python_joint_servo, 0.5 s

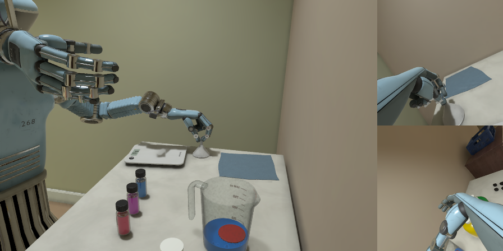R joints 112 71 -58 143 -133 93 3, 528 -35 1176, 56 82 -10, 80 -57 -20, 108, tips 16 23 126, 25 155 127, 7 155 127, -11 156 122, -28 156 103. L joints -23 46 40 124 -145 48 -140, 430 537 824, 31 -1 -95, -81 -52 -26, 2, tips 16 -76 127, 26 -94 128, 7 -95 128, -10 -63 72, -20 -61 63. Torso joints 252. Camera 897 -382 1224, -47 82 -32, 87 50 0
right.servo_j([1.962, 1.235, -1.006, 2.493, -2.323, 1.621, 0.046])
right.gripper.move(0.108)
right.move_thumb(0.016, 0.023, 0.126)
right.move_index(0.025, 0.155, 0.127)
right.move_middle(0.007, 0.155, 0.127)
right.move_ring(-0.011, 0.156, 0.122)
right.move_little(-0.028, 0.156, 0.103)
left.servo_j([-0.398, 0.811, 0.704, 2.166, -2.537, 0.837, -2.446])
left.gripper.move(0.002)
left.move_thumb(0.016, -0.076, 0.127)
left.move_index(0.026, -0.094, 0.128)
left.move_middle(0.007, -0.095, 0.128)
left.move_ring(-0.010, -0.063, 0.072)
left.move_little(-0.020, -0.061, 0.063)
torso.move(0.252)

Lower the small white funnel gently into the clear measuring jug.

right.servo_j([1.961, 1.236, -1.007, 2.492, -2.324, 1.619, 0.046])
left.servo_j([-0.394, 0.874, 0.748, 2.227, -2.493, 0.928, -2.400])
left.gripper.move(0.000)
left.move_thumb(0.016, -0.081, 0.125)
left.move_index(0.025, -0.090, 0.127)
left.move_middle(0.007, -0.092, 0.126)
left.move_ring(-0.009, -0.062, 0.064)
left.move_little(-0.019, -0.061, 0.056)
